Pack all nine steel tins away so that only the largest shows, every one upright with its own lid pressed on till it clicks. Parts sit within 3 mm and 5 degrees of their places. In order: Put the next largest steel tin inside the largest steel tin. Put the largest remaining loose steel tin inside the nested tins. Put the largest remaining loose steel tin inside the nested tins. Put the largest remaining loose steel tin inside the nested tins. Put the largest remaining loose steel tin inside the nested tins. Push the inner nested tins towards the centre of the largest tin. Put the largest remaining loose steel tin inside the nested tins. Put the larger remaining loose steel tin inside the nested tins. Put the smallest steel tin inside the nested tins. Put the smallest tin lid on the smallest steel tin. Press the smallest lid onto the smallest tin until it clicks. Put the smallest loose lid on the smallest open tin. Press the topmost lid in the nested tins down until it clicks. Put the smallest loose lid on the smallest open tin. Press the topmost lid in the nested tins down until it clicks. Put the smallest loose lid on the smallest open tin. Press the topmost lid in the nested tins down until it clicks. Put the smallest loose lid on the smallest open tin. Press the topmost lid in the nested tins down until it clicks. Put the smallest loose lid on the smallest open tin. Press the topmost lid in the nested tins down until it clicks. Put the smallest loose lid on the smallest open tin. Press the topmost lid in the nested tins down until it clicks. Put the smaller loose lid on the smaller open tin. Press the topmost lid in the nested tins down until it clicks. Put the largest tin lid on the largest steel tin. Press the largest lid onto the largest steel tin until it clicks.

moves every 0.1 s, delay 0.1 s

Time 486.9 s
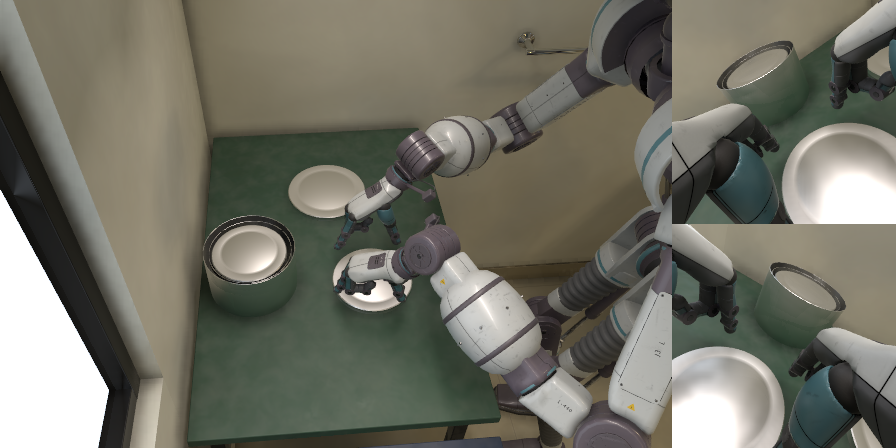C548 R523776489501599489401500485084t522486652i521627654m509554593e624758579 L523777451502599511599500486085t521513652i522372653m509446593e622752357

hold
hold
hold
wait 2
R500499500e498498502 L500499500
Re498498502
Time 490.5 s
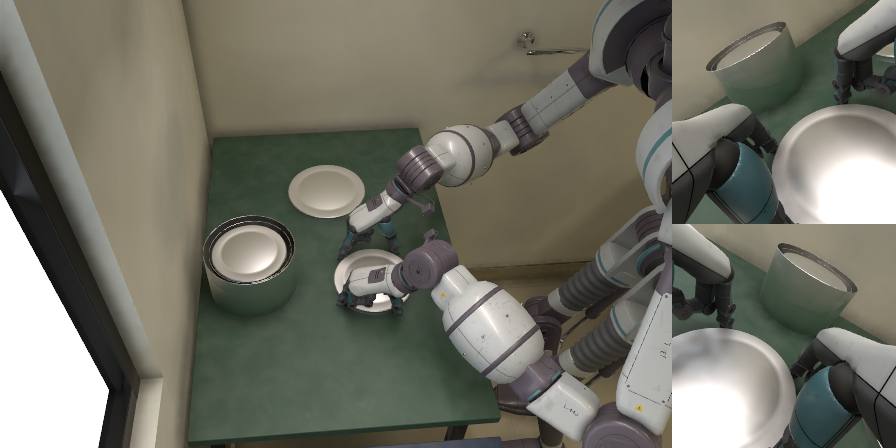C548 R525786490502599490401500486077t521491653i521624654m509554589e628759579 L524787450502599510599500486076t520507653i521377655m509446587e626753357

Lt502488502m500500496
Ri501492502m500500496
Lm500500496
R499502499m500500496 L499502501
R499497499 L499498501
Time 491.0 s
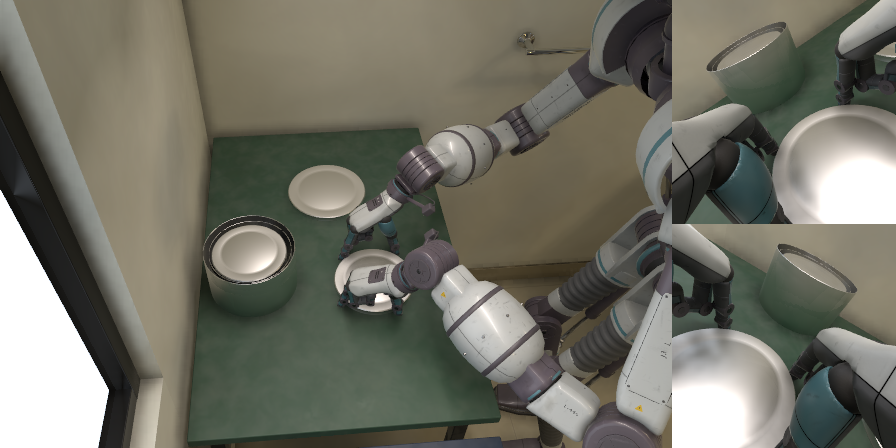C548 R525786490501599490401500486076t520492653i520621655m509554583e628759579 L524787450502599510599500486075t519507653i521378655m509446581e626753357

R498489499m500501497 L498489501t503488502m500499498
R496477498 L497477501501499500500
R491465497500498500500e478491500 L493465501501498501500
R485457497500497500500e469487500 L489458501500497500500
R479453497500496500500 L484454501500497500500
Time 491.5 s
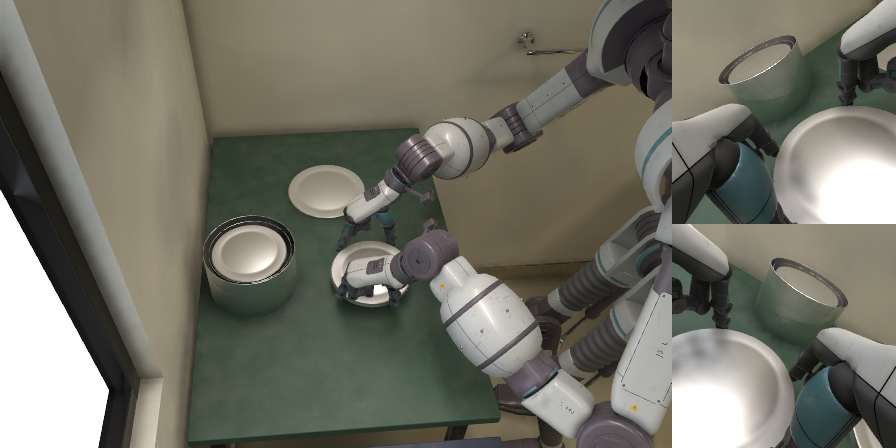C548 R522776490501600490401500485071t519495654i520619656m509555579e624758579 L522776449501599510599500488070t518503654i520380656m509445579e623752357

R476453496499496500500t504508501m500501499 L482453501500497500500t505491501i501504501
R477455496499496499500 L482456500500496500500e467492509
R480460496500496499500 L485461501
R485469497500497500500 L488470501500497500500
R490479497 L492480501
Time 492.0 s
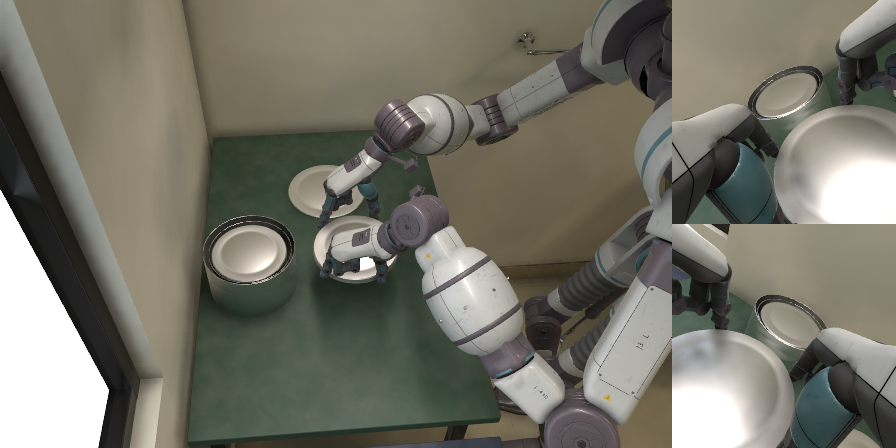C548 R511754489502600491402500478071t519496653i520619656m509556578e606750577 L513755449500599510600500494069t518502653i520381656m509445579e609748361

R495488498 L496488502
hold
R500498498t505508502
L500499502
L500499502
R498498497 L498498502
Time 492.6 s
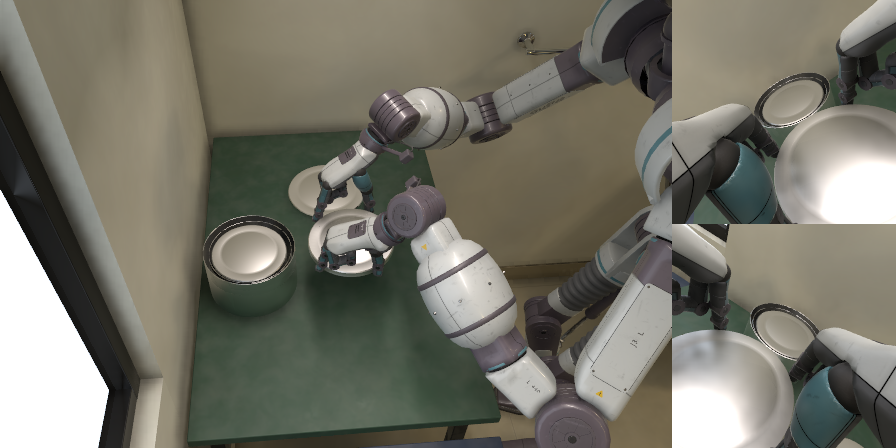C548 R509750489502600490403500478071t519496654i520619656m509556578e602748576 L511751449500600510600501495069t518502653i520381656m509445579e604747362

R494496497 L494496502
R485494497 L485494502
R473495497 L472495502
R460496497 L459497502
R449497497 L448497502
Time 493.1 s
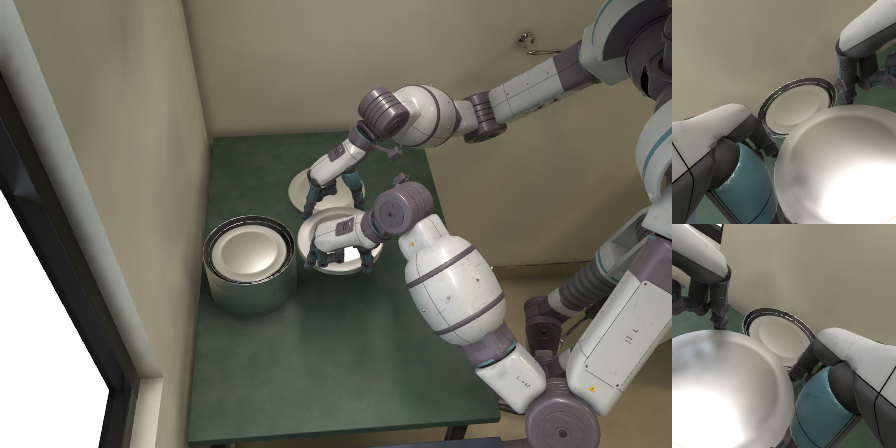C548 R501748489502600490403500478071t519496654i520619656m509556578e598746574 L503749449500600510600500495069t518502653i520381656m509445579e600746364

R443497497 L443498502
R442498497 L441498501
R442499497e468479482 L442500501
R442500497 L442501502
R445502497 L445503502e471485519
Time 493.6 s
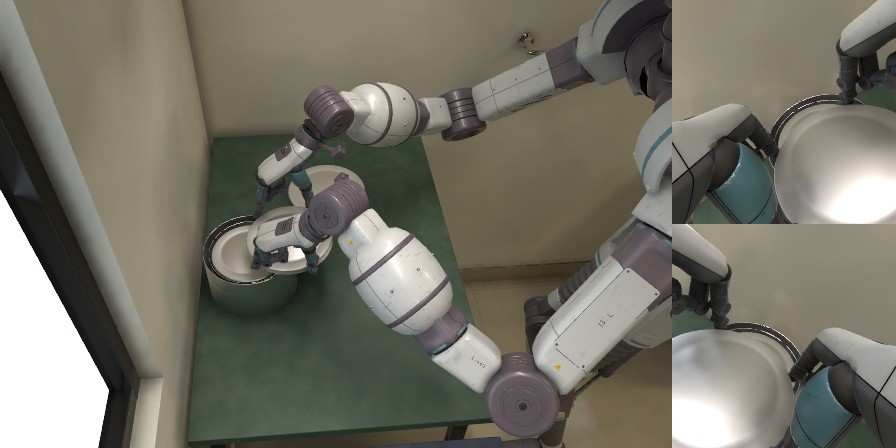C548 R472748488503599491403501478070t519497654i520619656m509556578e582738565 L475749448501599510600499495069t518502653i520381656m509445579e584741373

R452506497 L452506502
R464508496 L463509502
R478509497t506508502i501496501 L478510502
R490507497 L490507503t506491502i501502501
hold
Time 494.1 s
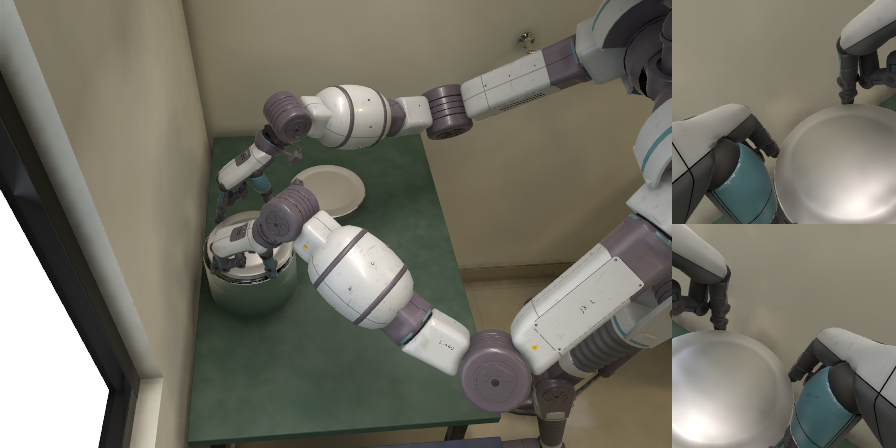C548 R453752488503599490403501478070t520497654i520618656m509556578e571730556 L456753447501600510600499495068t518501654i520381656m509445579e573735381

R500499497 L500499503
L500499503i501505501
Lt505493501
R501501497 L500501503
R501502497 L501502504
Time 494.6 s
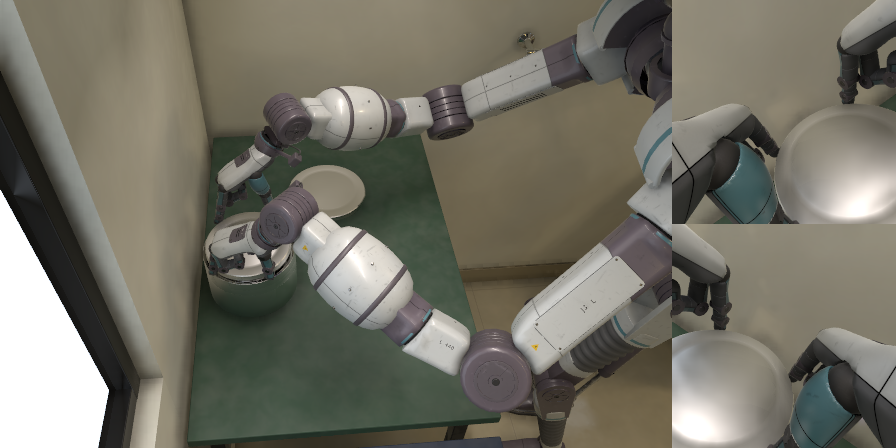C548 R453753488502600490403500478069t520497654i519618656m509556578e571730556 L455754447500600510600500495067t518500654i520380655m509445579e573735381

R501504497 L501504504
R501505497 L501505504
R501505497 L500504504
Rt504507501
L500500503
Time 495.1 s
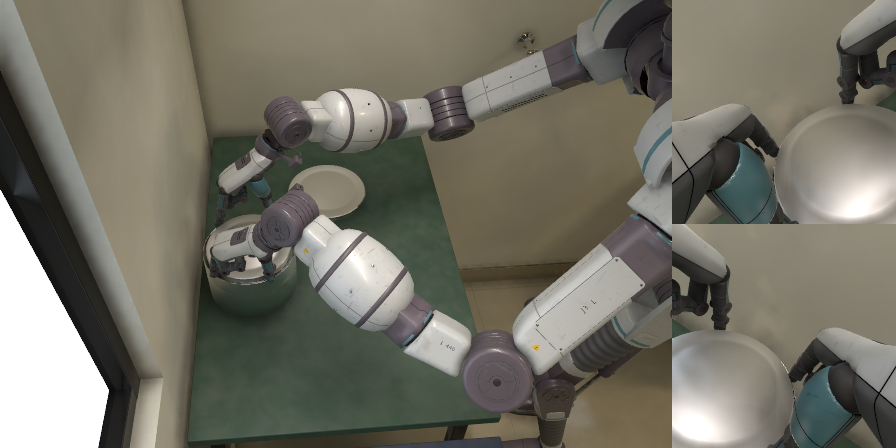C548 R453755488502600490403500478069t520497654i519618656m509556578e572731556 L456756448500600510600500495067t518500654i519380655m509445579e574736382

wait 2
R500499499t502504501i501498501 L500499500t503496501i501503501
R499497502t500501500i500499500 L499498498t500499500i500501500
R499495503t500499500i500501500 L499495498t500501500i500499500
R499493502 L499493498
Rt501493499i501506498m500499506 L500495499t500506500i500496499m500501503
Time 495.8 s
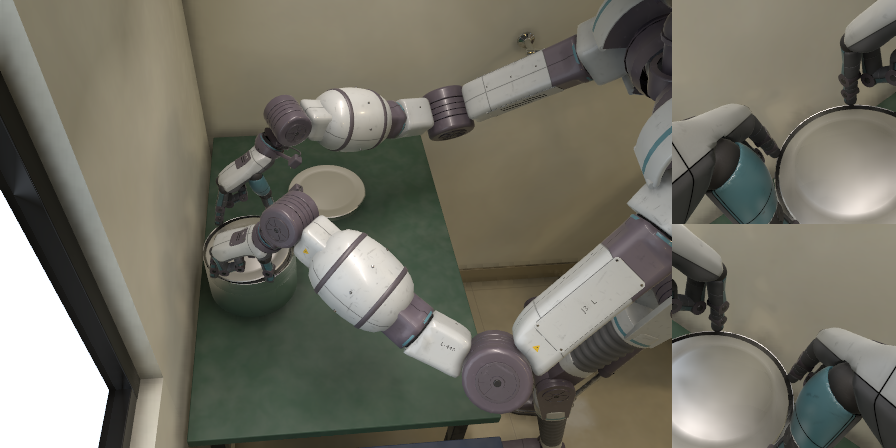C548 R453754489502599490403500478068t520498654i520618656m509556578e572730556 L455755447500599510600500495066t519499654i520381655m509445579e574736381

R500498500t501493499i501506499m500500507 Lt501508499i501497499m500500507
Ri501506499m500500507 Lt502507499m500499509
Rm500500507 Lt502504499i501496499m500500508
R500500500500499500500i501500500m500499506 Lt502503500i501494499m500501506
R500500497499498499500m500499505 L499499503501501499500m500501504
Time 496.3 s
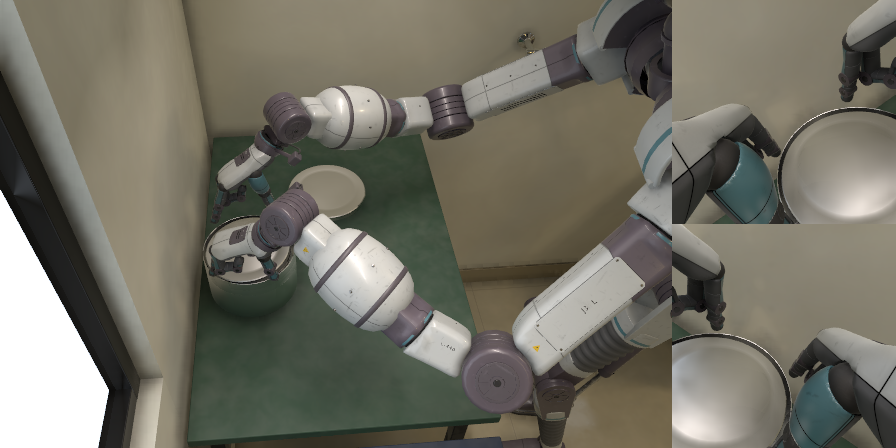C548 R453753489502599490403500478080t521490653i521625654m509555587e572730557 L455754447500599510600500495076t520508653i521380655m509445588e574736381

R500499494499498498500 L498499507501502498500m500500503
R499499490499497497500m500500502 L497499510502503497500
R499499487498496496500 L497500512502504496500
R499500486497495495500 L497499512503505496500
R499499486497496495500 L497498512503505496500
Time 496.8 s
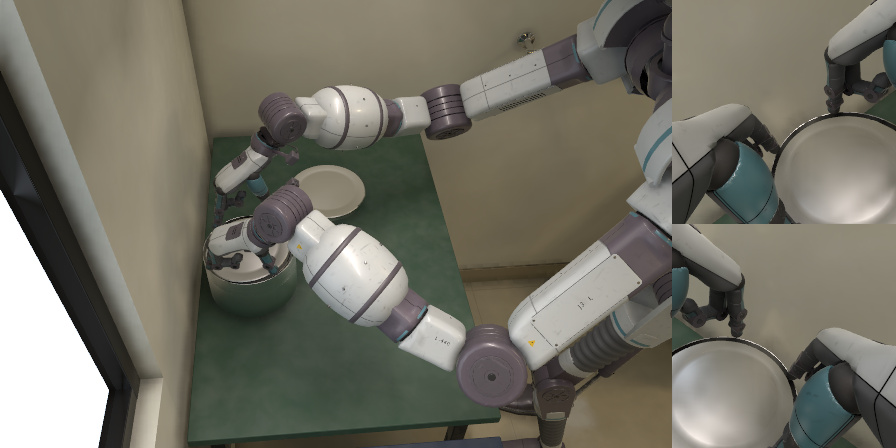C548 R453753485506599488404503473077t521490653i522622655m509554593e569728554 L455754451505599513600497491080t521510653i521375654m509446593e571734384

R499499488498496496500 L497499511502504496500
R499499491499497498500 L498500509502503497500
R499500496 L499499505
hold
hold
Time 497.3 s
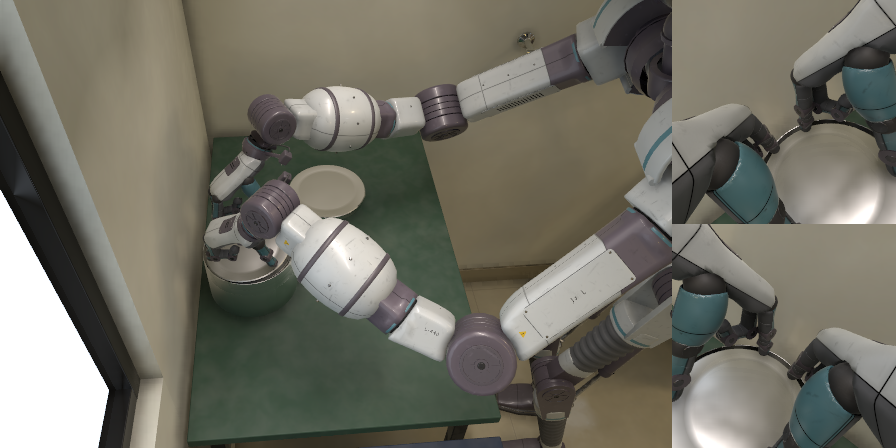C548 R452752480513598486406508467077t521490653i522622655m509554593e566726550 L454753456511598516598492484080t521510653i521375654m509446593e568732388

hold
hold
R500503500 L499503500
R500505500 L499505500
R500507500 L500507500
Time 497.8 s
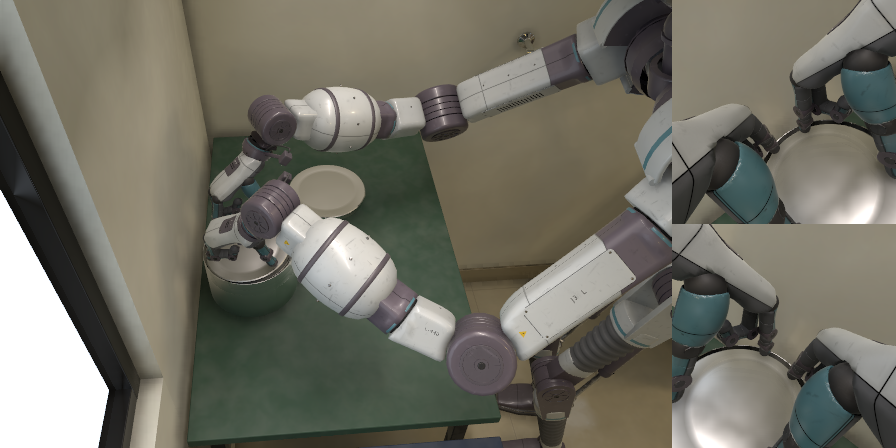C548 R452753480513598486406507467077t521490653i522622655m509554593e567726550 L454754456511598516598492485080t521510653i521375654m509446593e568733388

R500506500 L501506500
R501503500
R502501500 L502501500
R502500500t501500500 L503500500
R503501500 L503501500
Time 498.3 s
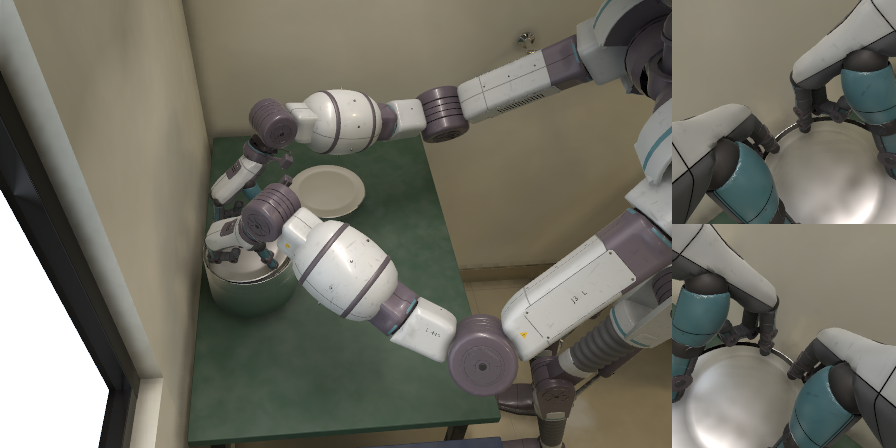C548 R453755480513598486406508467077t521490653i522622655m509554593e567727550 L454755456511598516598492485080t521510653i521375654m509446593e569733388

R502501500499500502500 L502501500500500502500
R502502500499500504500 L502502500500500504500
R502501500500500504500i500504499 L502501500500500505500
R501500500500500504500i500505498 L501499500500500504500
R500499500500500504500i500505498 L499499500500500504500
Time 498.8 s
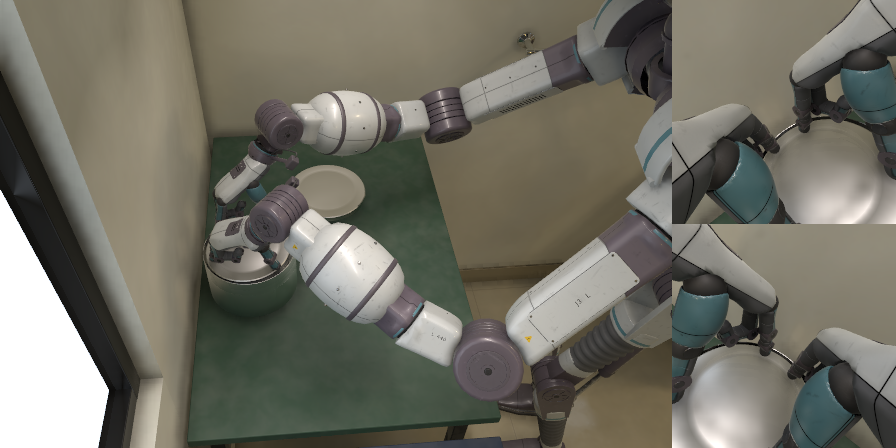C548 R454755480509599486406503467078t521490653i522623655m509554593e569729551 L455755456506599516599496485080t521510653i521374654m509446593e571735386

R499499500500500503500i500503499 L499498500500500503500
R500499500i500503499
Rt500501500
R500500500 L500500500500500501500
hold
